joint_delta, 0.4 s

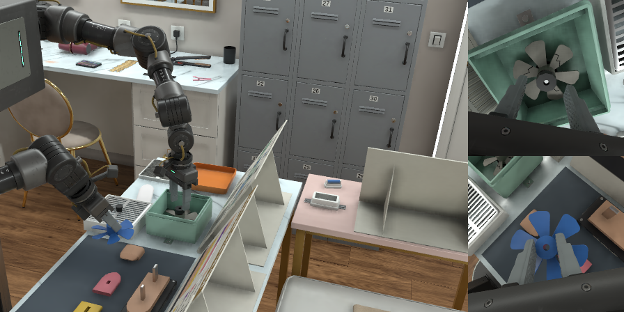R joints 51 40 -60 112 -68 -28 -95, 509 -156 150, 30 43 -85, 82 -57 0, 27. L joints 87 2 -126 64 -56 12 -148, 592 103 84, 0 0 -100, -82 57 0, 51. Torso joints 904. Camera 1084 -1203 917, -22 87 -44, 96 27 5

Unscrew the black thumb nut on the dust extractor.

R500500500501500500500473 L476489484471519499476500
